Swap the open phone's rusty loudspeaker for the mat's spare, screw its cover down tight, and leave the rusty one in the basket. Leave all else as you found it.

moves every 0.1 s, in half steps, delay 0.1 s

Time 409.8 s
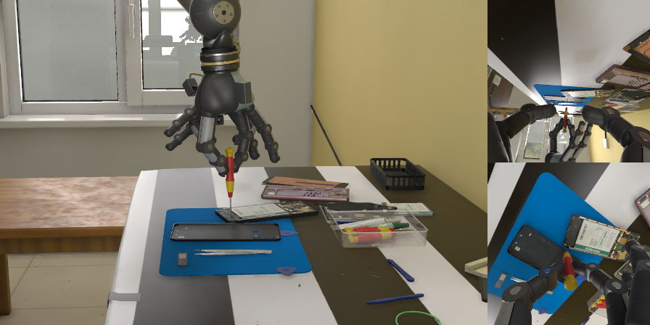C513 R494568522508600504572491568005t500487644i523578645m500511646r477578645e515466458 L491571578504571429600500505029t500525629i523398629m500478631r477397629e438466654

hold
R499504497500452500500
R500504496500404500500e503482484
R500504496499384502500
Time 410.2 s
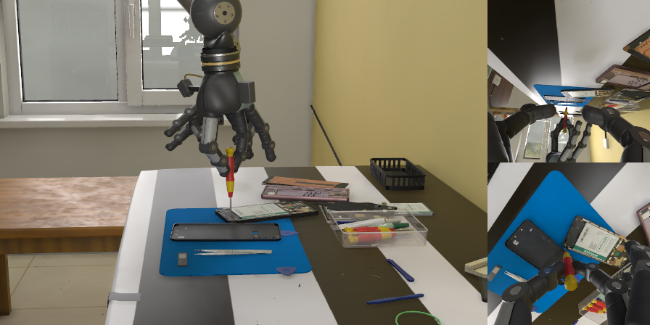C513 R494568522507600506554491583005t500487644i523578645m500511646r477578645e515465458 L491572578504571429600500505029t500525629i523398629m500478631r477397629e438466654

R500504496499382502500e501472494
R502504496500382500500
R503504497500382500500
R502504496499382502500e499472513
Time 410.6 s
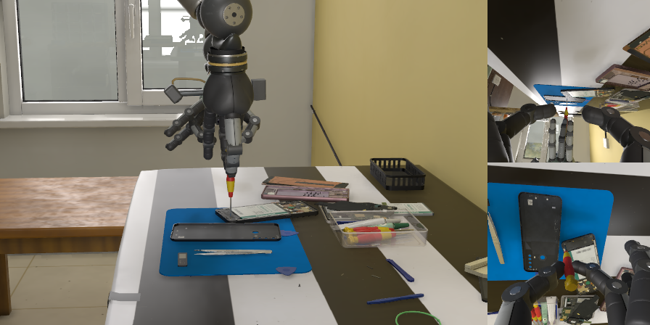C513 R494568522500600509471492595005t500487644i523578645m500511646r477578645e516459456 L491572578504571429600500505029t500525629i523398629m500478631r477397629e438466654

R501504498499382502500
R500504500500382500500
R500504500500384500500e493468541
R498504499500382500500
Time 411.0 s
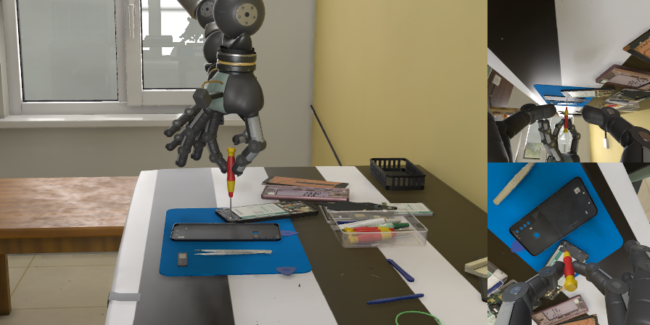C513 R494568522493600506408492539005t500487644i523578645m500511646r477578645e515452459 L491572578504571429600500505029t500525629i523398629m500478631r477397629e438466654

R500504500498382499500
R498504499498382499500
R498504499499382502500e489486541
R498504499499382502500e493506527
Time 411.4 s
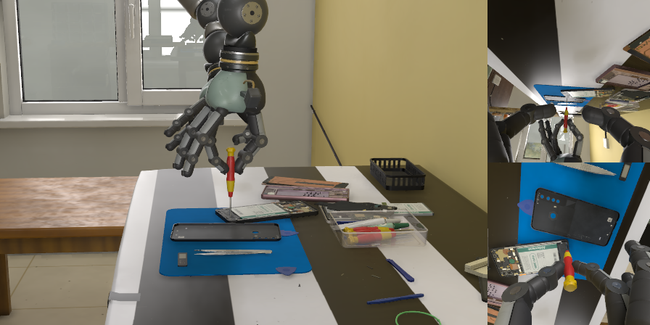C513 R495568522492600499412492454005t500487644i523578645m500511646r477578645e513444469 L491572578503571429600500505029t500525629i523398629m500478631r477397629e438466654

R498504499500384500500e497518518
R496504498500384500500e495512522
R494504498500382500500e495512522
R496504498498382499500e499518513
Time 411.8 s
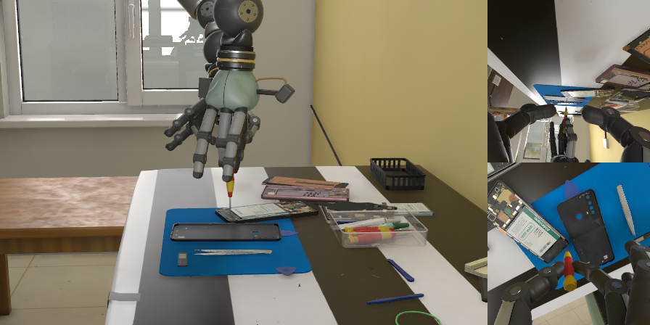C513 R494568522495600493478492403005t500487644i523578645m500511646r477578645e512445474 L491572578504571429600500505029t500525629i523398629m500478631r477397629e438467654

R496504498498382499500e501522507
R494504498500380500500e504532495
R495504496499382502500e503516497
R495504496499382502500e502510496
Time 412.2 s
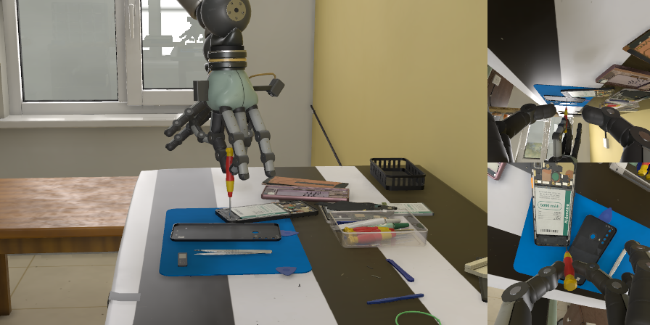C513 R494568522503600492561492421005t500487644i523578645m500511646r477578645e512449475 L491572578504571429600500505029t500525629i523398629m500478631r477397629e438466654

R497504497500382500500
R495504496500382500500
R497504497500390500500
R498498495500430500500
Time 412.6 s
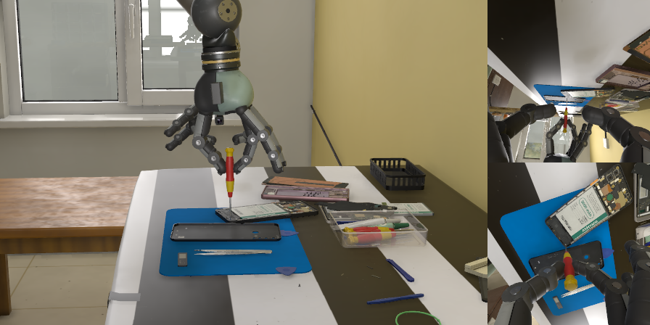C513 R494568522508600497600492495005t500488644i523578645m500511646r477578645e512446475 L491571578504571429600500505029t500525629i523398629m500478631r477397629e437467654

R500494496500482500500
R498492499500544500500
R497490501500592500500
R497494501500612500500
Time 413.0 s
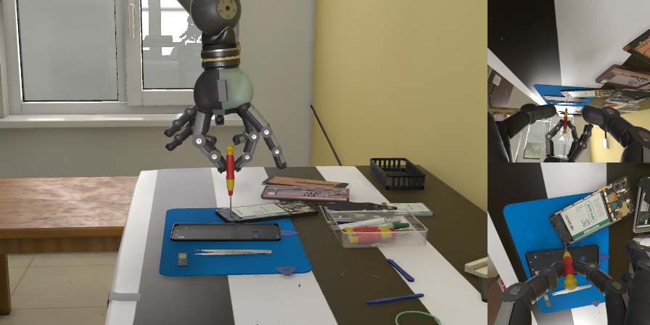C513 R494567522508600497599492491005t500487644i523578645m500511646r477578645e512444475 L491572578503571429600500505029t500525629i523398629m500478631r477397629e438467654

R500498500501616498500
R500498500501616498500
R500498500503616499500
R501500498503614499500e508528477
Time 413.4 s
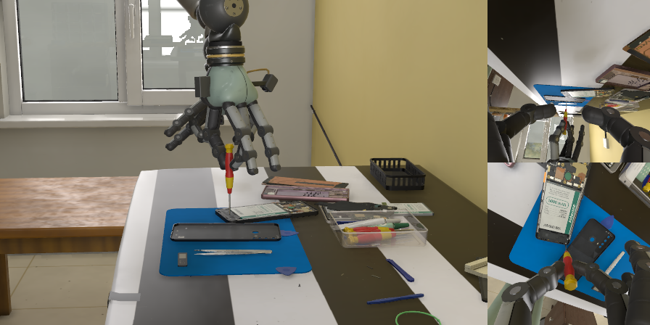C513 R494566522502600492557492418005t500487644i523578645m500511646r477578645e513451472 L491571578504571429600500505029t500525629i523398629m500478631r477397629e437467654

R501500498501614498500
R499498497500614500500
R499500497500614500500e504528469
R499498497501616498500
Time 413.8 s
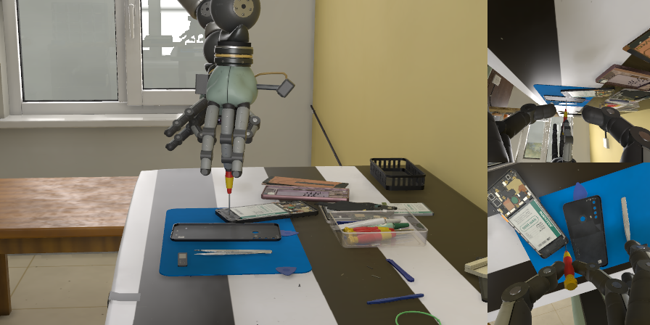C513 R494566522495600493474492404005t500487644i523578645m500511646r477578645e515458466 L491572578504571429600500505029t500525629i523398629m500478631r477397629e438466654

R499498497501616498500
R500500496501616498500
R500500496503616499500e503510468
R497498497503616499500
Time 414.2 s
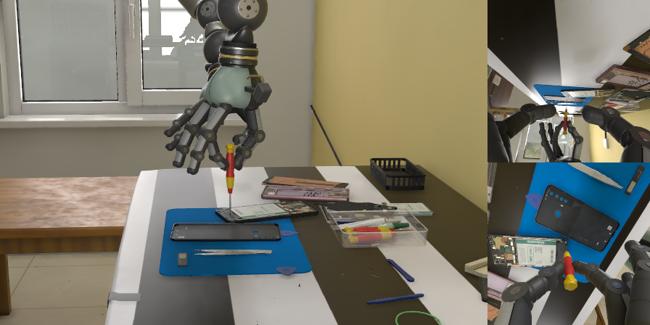C513 R495566522492600500406492467005t500487644i523578645m500511646r477578645e515465457 L491572578503571429600500505029t500525629i523398629m500478631r477397629e438466654

R497496497500616500500e500518470
R497498497500614500500
R497500497500616500500
R495500496501616498500e496526483
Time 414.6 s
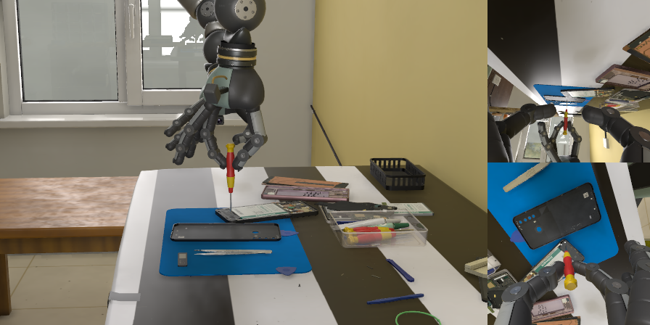C513 R495566522494600506409492541005t500487644i523578645m500511646r477578645e515468452 L491571578504571429600500505029t500525629i523398629m500478631r477397629e438466654

R496498498501612498500e499508491
R496498498503610499500e501492503
R496498498500610500500
R496498498500610500500e498514510
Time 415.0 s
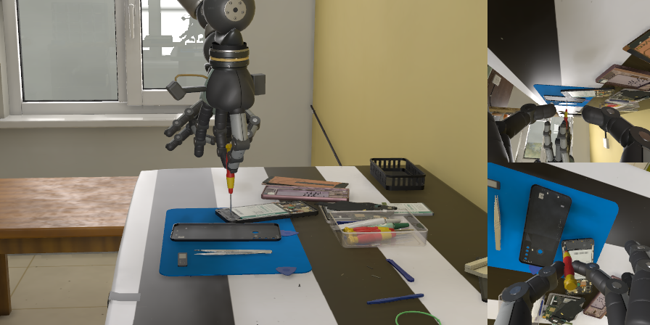C513 R494566522501600509471492595005t500487644i523578645m500511646r477578645e515471450 L491572578504571429600500505029t500525629i523398629m500478631r477397629e438466654

R496498498501610498500e501496518
R497498501501612498500e504474530
R497498501501610498500e503478534
R498498499500582500500
